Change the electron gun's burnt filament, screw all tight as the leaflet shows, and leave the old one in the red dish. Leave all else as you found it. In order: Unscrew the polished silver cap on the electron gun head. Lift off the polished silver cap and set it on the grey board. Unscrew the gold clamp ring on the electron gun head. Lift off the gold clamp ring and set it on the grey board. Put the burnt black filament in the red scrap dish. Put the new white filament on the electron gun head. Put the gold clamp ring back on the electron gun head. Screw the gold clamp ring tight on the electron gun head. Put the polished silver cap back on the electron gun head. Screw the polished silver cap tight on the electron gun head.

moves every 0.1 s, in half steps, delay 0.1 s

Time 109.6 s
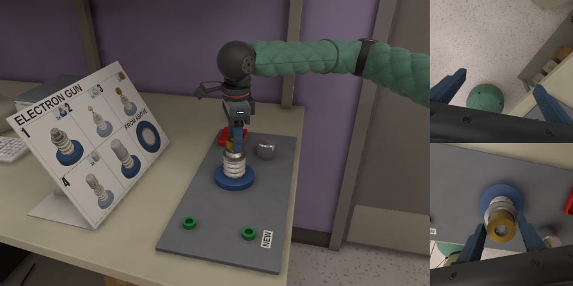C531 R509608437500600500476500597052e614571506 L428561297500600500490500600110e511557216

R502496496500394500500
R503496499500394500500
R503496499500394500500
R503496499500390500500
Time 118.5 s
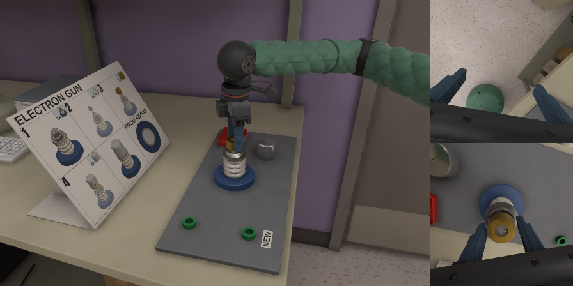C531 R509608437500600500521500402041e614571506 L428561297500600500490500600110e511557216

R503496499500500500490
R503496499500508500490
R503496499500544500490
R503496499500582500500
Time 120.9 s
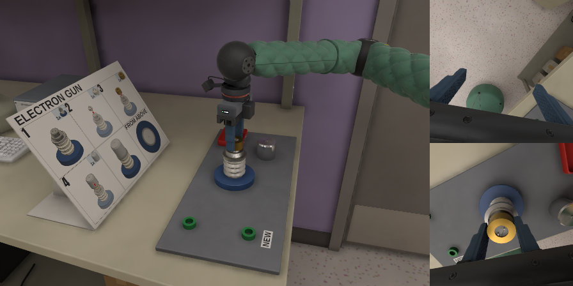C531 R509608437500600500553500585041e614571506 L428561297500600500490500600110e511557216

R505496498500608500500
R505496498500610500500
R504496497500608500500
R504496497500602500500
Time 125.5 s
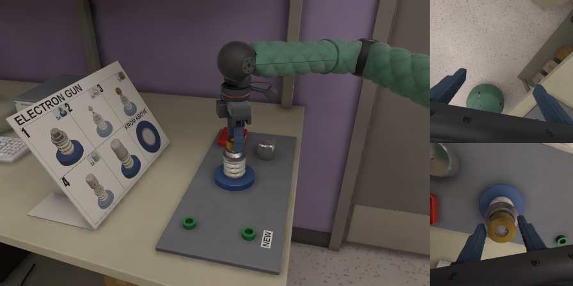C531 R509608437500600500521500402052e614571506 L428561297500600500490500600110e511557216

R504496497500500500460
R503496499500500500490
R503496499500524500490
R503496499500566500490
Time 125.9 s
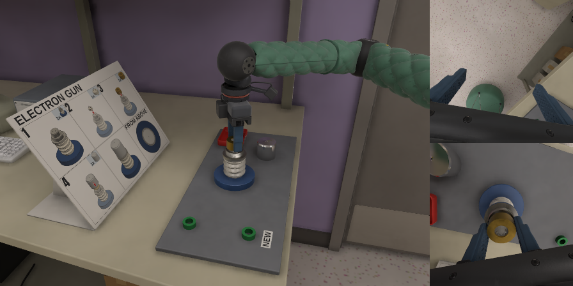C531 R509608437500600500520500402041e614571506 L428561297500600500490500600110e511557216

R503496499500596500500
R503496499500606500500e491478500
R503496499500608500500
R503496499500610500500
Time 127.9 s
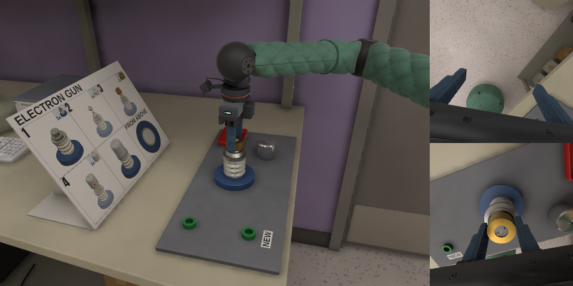C531 R509608437500600500544500590041e614571506 L428561297500600500490500600110e511557216

R505496498500608500500
R504496497500610500500
R504496497500608500500
R504496497500608500500
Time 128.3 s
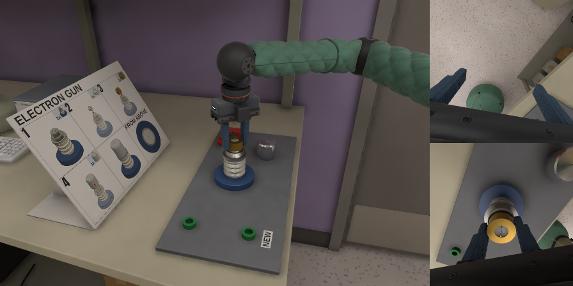C531 R509608437500600500594500533041e614570506 L428561297500600500490500600110e511557216

R504496497500584500500
R504496497500546500500
hold
hold
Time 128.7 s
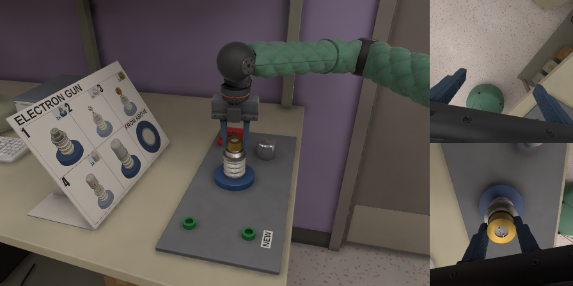C531 R509608437500600500599500486041e614571506 L428561297500600500490500600110e511557216

hold
R504496497500498500514
R504496497500498500511
hold
hold
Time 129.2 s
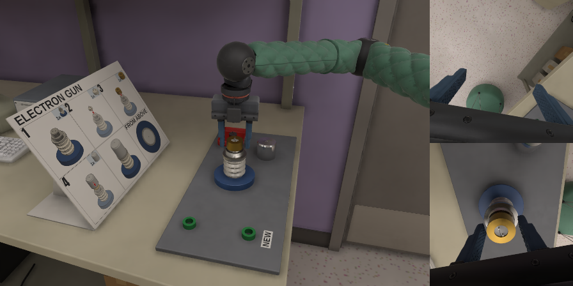C531 R509608437500600500599500485055e614571506 L428561297500600500490500600110e511557216

R503496499500476500500
R503496499500436500500
R503496499500406500500
R503496499500394500500
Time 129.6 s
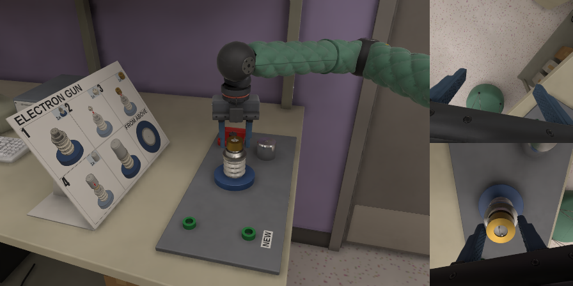C531 R509608437500600500600500506052e614571506 L428561297500600500490500600110e511557216

R501496498500390500500e491484500
R501496498500392500500
R503496499500394500500
R504498497500392500500e493486501
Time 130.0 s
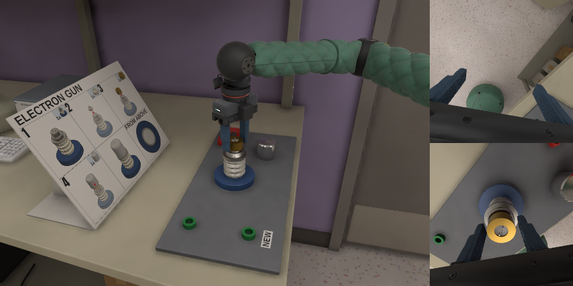C531 R509608437500600500567500574052e614571506 L428561297500600500490500600110e511557216

R504496497500390500500
R503496499500392500500
R503496499500392500500e493484501
R503496499500392500500
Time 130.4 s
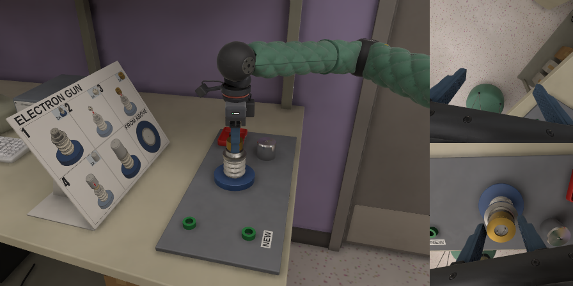C531 R509608437500600500496500600052e614571506 L428561297500600500490500600110e511557216

R502496496500392500500
R501496498500394500500
R503496499500394500500
R503496499500392500500
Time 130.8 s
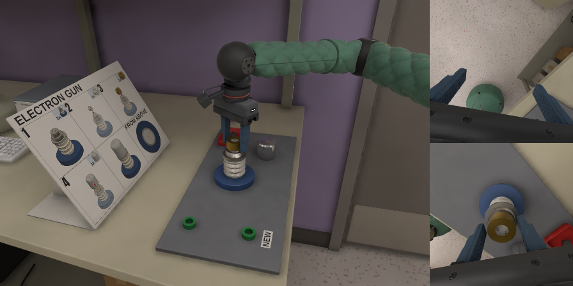C531 R509608437500600500427500568052e614571506 L428561297500600500490500600110e511557216

R503496499499392502500e493480501
R503496499499392502500
R504498497500386500500
R501494498502388501500
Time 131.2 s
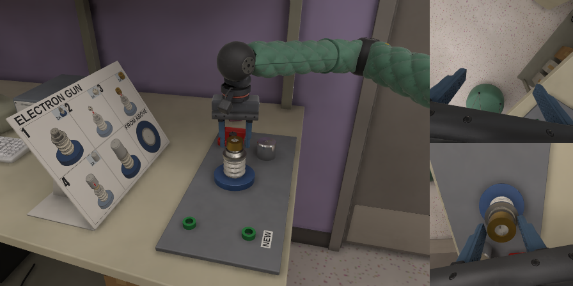C531 R509608437500600499400500499052e614571506 L428561297500600500490500600110e511558216

R501496498502394501500
R503496499500392500500
R503496499500392500500
R503496499500394500500
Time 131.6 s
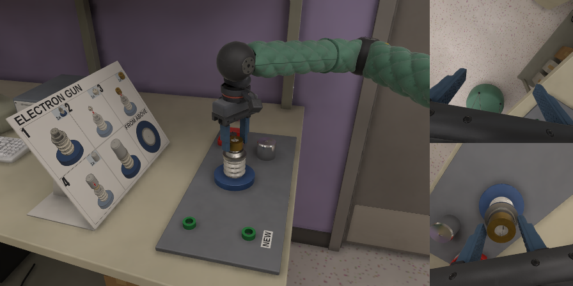C531 R509608437500600500425500434052e614570506 L428561297500600500490500600110e511557216

R503496499500394500500
R504496497500390500500
R504496497499414502500
R501496498499456502500
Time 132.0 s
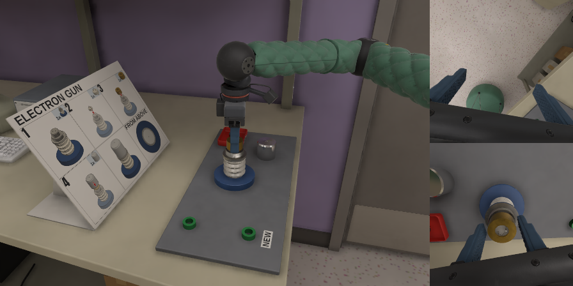C531 R509608437501600500501500400052e614571506 L428561297500600500490500600110e511557216

hold
hold
R504498497500500500460
R504498497500500500460
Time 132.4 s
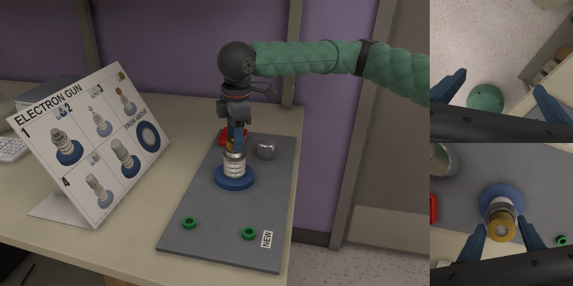C531 R509608437500600500521500402052e614571506 L428561297500600500490500600110e511557216

R503496499500500500460
R503496499500500500490
R503496499500526500490
R503496499500570500490
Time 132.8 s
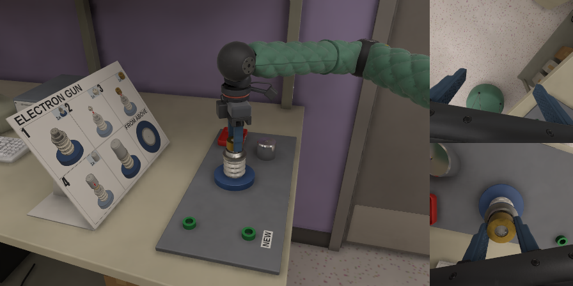C531 R509608437500600500521500402040e614572506 L428561297500600500490500600110e511557216

R503496499500602500500e491478500
R503496499500612500500
R503496499500614500500
R503496499500614500500
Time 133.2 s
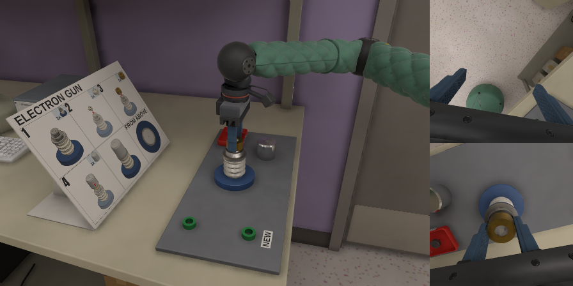C531 R509608437500600500459500409040e614571506 L428561297500600500490500600110e511557216

R503496499500616500500
R503496499500618500500
R503496499500614500500
R503496499500614500500
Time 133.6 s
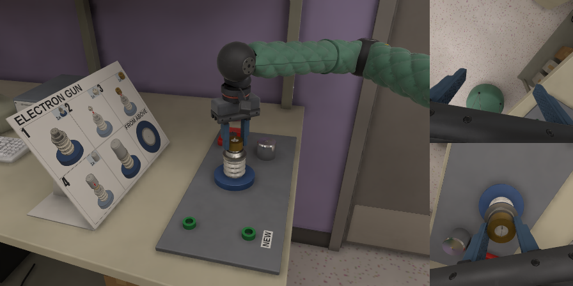C531 R509608437500600500405500469040e614571506 L428561297500600500490500600110e511557216

R503496499500618500500
R503496499500616500500e493482501
R504496500500616500500
R504496500500618500500
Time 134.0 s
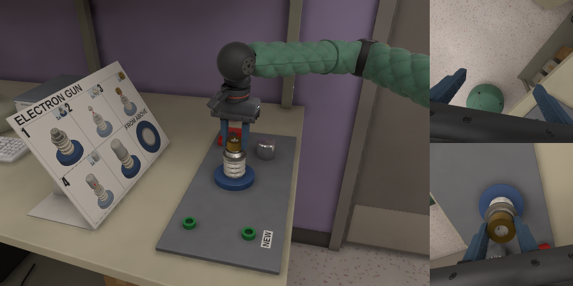C531 R509608437500600500413500549040e614571506 L428561297500600500490500600110e511557216

R504496500500616500500
R503496499500616500500
R503496499500616500500e492480503
R503496499500616500500
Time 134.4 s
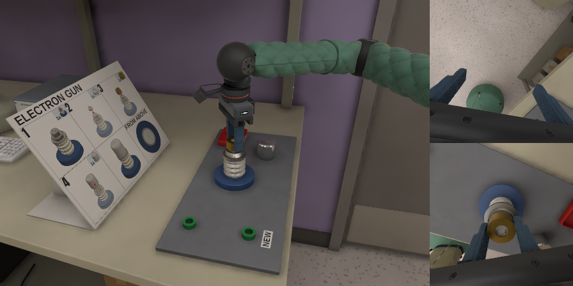C531 R509608437500600500479500598040e614571506 L428561297500600500490500600110e511557216

R504496500500618500500
R504496500500618500500
R504496497500616500500
R504496497500614500500
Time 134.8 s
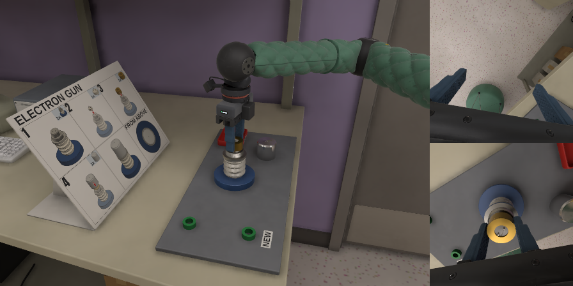C531 R509608437500600500558500581040e614571506 L428561297500600500490500600110e511557216

R504496497500614500500
R504496497500614500500
R503496499500606500500e493480501
R503496499500588500500
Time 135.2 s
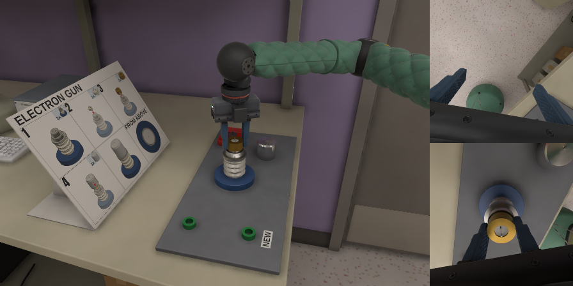C531 R509608437500600500599500512040e614571506 L428561297500600500490500600110e511557216

R503496499500570500500
R503496499500552500500
R503496499500536500500
hold
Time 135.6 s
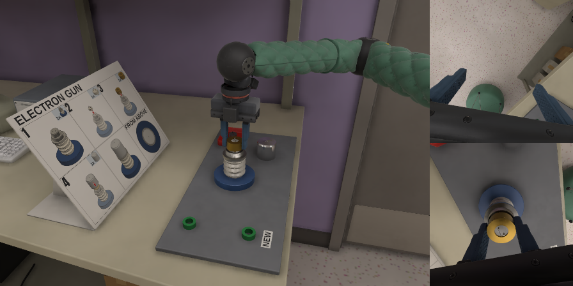C531 R509608437500600500594500465040e614570506 L428561297500600500490500600110e511557216

hold
hold
R504496497500504500520
hold
hold
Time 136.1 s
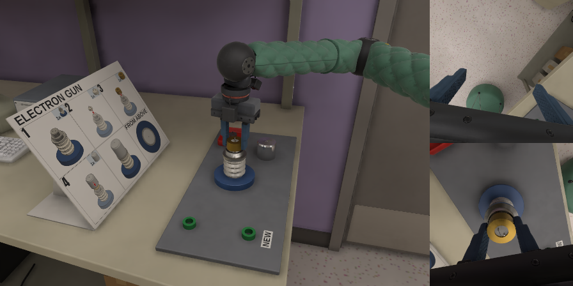C531 R509608437500600500590500456040e614571506 L428561297500600500490500600110e511557216

hold
hold
hold
R503486499500492500500
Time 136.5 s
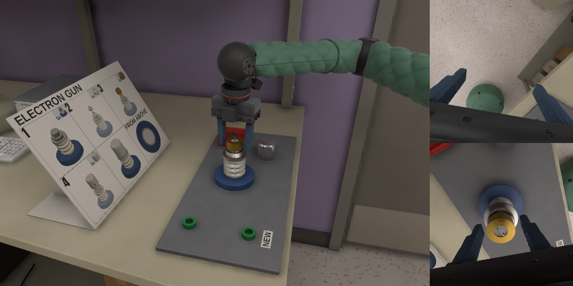C531 R509608437500600500589500455060e614571506 L428561297500600500490500600110e511557216

R503468499500478500500
R505450503500454500514
R511440510500424500500
R526448525500404500500
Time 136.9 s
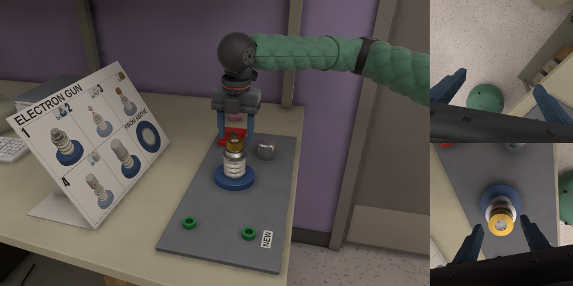C531 R510602438500600500597500477061e614570506 L428561297500600500490500600110e511557216

R543472543500402500500
R553490554500404500500e547574495
R556498558502404501500e549570492
R557498559502402501500
